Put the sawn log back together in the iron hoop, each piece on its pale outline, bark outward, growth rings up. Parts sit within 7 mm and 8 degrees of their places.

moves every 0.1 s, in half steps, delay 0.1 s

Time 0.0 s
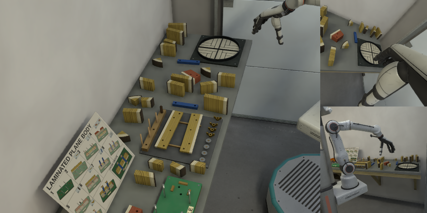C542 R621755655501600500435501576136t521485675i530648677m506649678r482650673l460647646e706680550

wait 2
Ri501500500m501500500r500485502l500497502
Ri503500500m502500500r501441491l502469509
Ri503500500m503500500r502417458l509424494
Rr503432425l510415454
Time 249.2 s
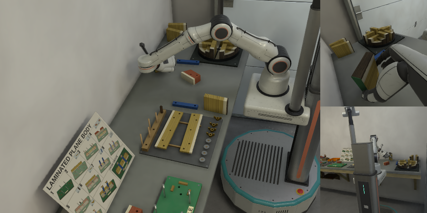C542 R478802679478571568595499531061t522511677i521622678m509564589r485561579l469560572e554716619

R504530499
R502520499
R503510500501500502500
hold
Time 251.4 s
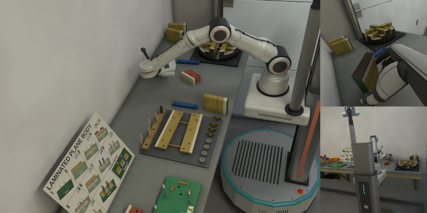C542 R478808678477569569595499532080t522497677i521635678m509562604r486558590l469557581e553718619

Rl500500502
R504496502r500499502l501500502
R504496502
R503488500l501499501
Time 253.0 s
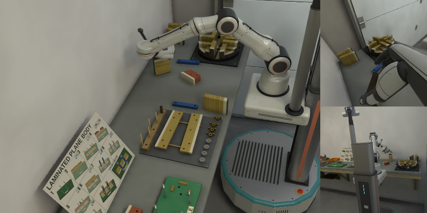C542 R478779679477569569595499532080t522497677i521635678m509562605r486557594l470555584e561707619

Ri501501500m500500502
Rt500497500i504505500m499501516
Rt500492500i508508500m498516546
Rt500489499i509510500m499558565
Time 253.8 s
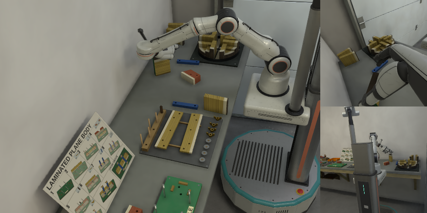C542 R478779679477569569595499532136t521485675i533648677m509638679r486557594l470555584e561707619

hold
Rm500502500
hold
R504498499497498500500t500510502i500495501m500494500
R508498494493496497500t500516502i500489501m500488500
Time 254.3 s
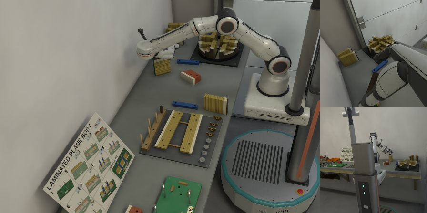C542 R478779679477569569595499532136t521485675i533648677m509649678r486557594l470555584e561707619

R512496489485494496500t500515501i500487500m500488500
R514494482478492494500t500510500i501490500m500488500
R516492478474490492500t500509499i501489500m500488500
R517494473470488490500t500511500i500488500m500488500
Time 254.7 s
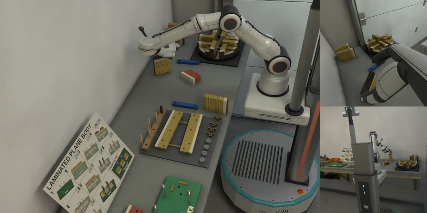C542 R480779674477579556593500538104t522504677i534630678m509630678r486557594l470555584e565703619

R517494473470486490500t500511500i500489500m500488500
R517494473470486490500t500511500i500489500m500488500
R518494470467486489500t500509500i500488500m500488500
R518496470467486489500t500509500i500489500m500488500
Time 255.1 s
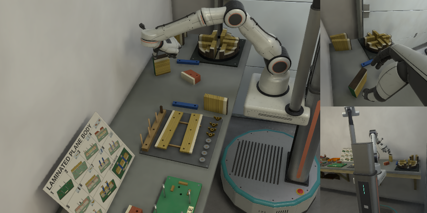C542 R483779667479590538589502546078t522517677i534617678m509616678r486557594l470555584e570699620

R518496470467484489500t500509500i500488500m500488500
R517496468467484489500t500509500i500488500m500488500
R517498465467484489500t500509500i500489500m500490500
R515498462469482491500t500510500i500494500m500495500
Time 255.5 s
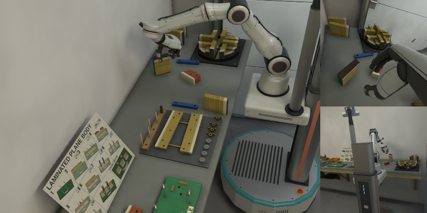C542 R487779658485598509582507556048t522529677i534599678m509599678r486557594l470555584e574695622

R515498462467482492500t500501499
R513498461467484492500t500507499i499495499m500495499r500501497l500500498
R511498460468484496500t500503500i500499500m500499500r501500500l500500501
R510500456467482499500t500506499i500497499m500498499r500500499l501500500
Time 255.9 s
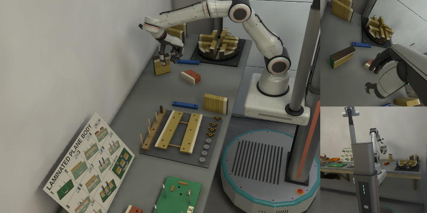C542 R490779647491598484575517564036t522537676i533594678m509595677r486557592l469555583e576694623

R510500456468482501500t500500501i500502500m500502500r500500502l501500501
R508500457468482501500t500499500
R507500458468484503500r500500501
R505500456469484505500
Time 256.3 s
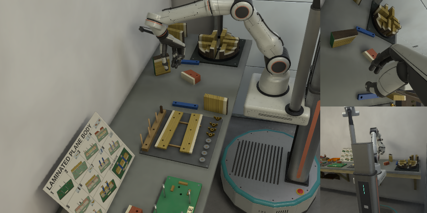C542 R492779636494591460566533567038t522537676i533596678m509596677r486557594l470555584e579692624

R504500458471484508500
R502502459471484508500
R502500462473484510500
R501502464474486512500
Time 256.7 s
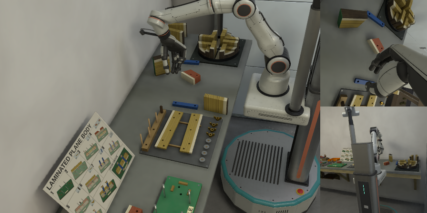C542 R492780627496582443557549566038t522537676i533596678m509596677r486557594l470555584e581691624

R499500464475488513500
R498502467477488512500
R497502468477488512500
R496502471479488512500
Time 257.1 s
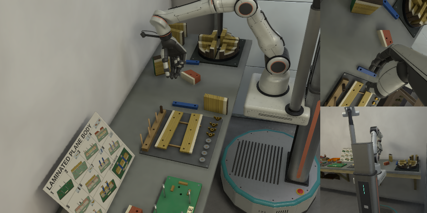C542 R491780617496568427544567559038t522537676i533596678m509596677r486557594l470555584e583690625

R494500472481490514500
R494500472482490516500
R494502475483490517500
R494502477485492516500
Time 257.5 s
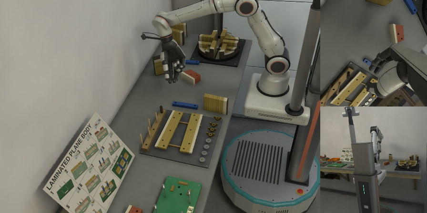C542 R489780610496556417531579552038t522537676i533596678m509596677r486557594l470555584e585689626

R493502480485492516500
R493500480485492516500
R493502483486494518500
R492502486487496517500
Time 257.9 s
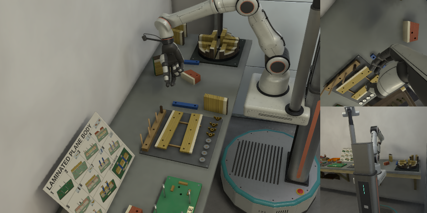C542 R487780606496547412520587545038t522537676i533596678m509596677r486557594l470555584e585689627

R492500486487496517500
R491500487489496518500
R492500489490496517500
R491500491490496517500
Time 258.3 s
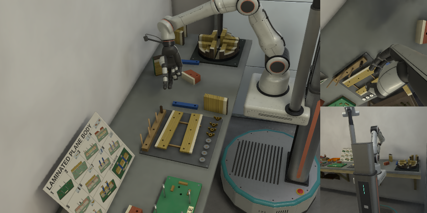C542 R485780602494537407507593537038t522537676i533596678m509596677r486557594l470555584e586689627

R491498491490496517500
R490498493490496517500
R490498493493498517500
R491498494493498517500
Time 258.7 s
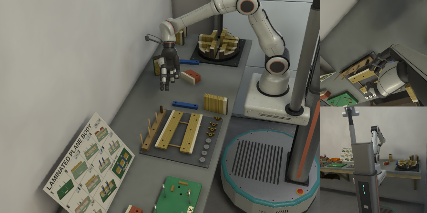C542 R481780600493529404492595529038t522537676i533596678m509596677r486557594l470555584e586689628

R490494497493498517500
R489496498495500516500
R489496498496500518500
R490494500496500518500
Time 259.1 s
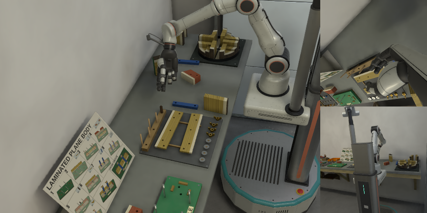C542 R478779599491523403480595524038t522537676i533596678m509596677r486557594l470555584e586689629

R491494501496500518500
R490494503496502518500
R491492504496502518500
R491492504497502520500
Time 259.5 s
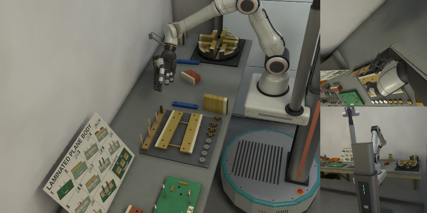C542 R476778599489518402467592521038t522537676i533596678m509596677r486557594l470555584e587688629

R489492505497502520500
R490492507497502517500
R490490510497504517500
R488488511499504518500
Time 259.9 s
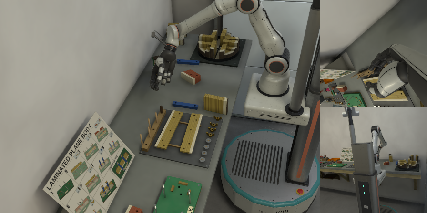C542 R473776600486515402456588520038t522537676i533596678m509596677r486557594l470555584e587688630

R489488513500504520500
R491488514500504517500
R491486514500506517500
R489484515501506519500
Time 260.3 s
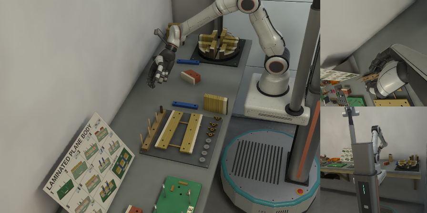C542 R469773603481512403444580521038t522537676i533596678m509596677r486557594l470555584e588688631

R490484517502506520500
R491482521502508520500
R490482524504510519500
R489482525504510519500
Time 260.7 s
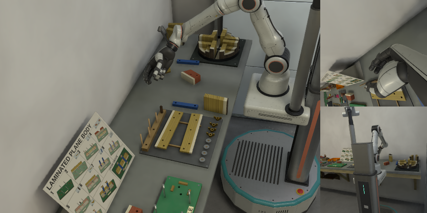C542 R466770608474511404434570526038t522537676i533596678m509596677r486557594l470555584e590687631

R490482527504510519500
R490482530506510518500
R492482533507512520500
R493484537508514521500
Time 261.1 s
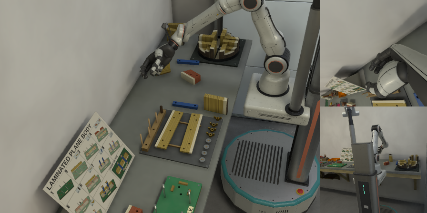C542 R462767614466510407426559534038t522537676i533596678m509596677r486557594l470555584e592686631

R495484544510516520500
R494486549514518519500
R496488542512516516500
hold
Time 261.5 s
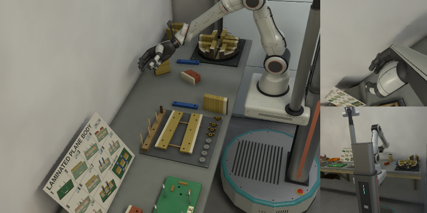C542 R460764624454513412423544547038t522537676i533596678m509596677r486557594l470555584e595685632

R502498503
hold
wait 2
R502498499
R502498496
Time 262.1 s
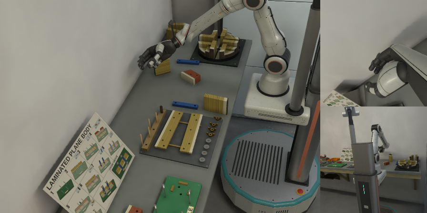C542 R460764625453512413424544547038t522537676i533596678m509596677r486557594l470555584e595685632

hold
hold
hold
R501494529509510509500
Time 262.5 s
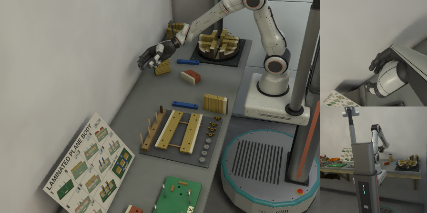C542 R460764624453512413424544547038t522537676i533596678m509596677r486557594l470555584e595685631

R502492558518520514500
R507496571521524515500
R510500572521526512500
R514506574521526509500
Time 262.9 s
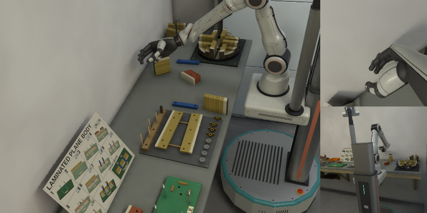C542 R459764638438518424429528564038t522537676i533596678m509596677r486557594l470555584e598684631

R518508576522528506500
R522514575521528502500
R528518573523526498500
R534522571522526496500
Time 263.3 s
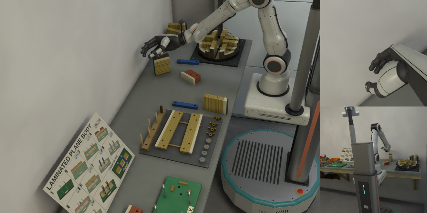C542 R462767654426527438440516579038t522537676i533596678m509596677r486557594l470555584e601683631

R539526571521526492500
R545532569519526489500
R549534564518524487500
R549540561517522485500
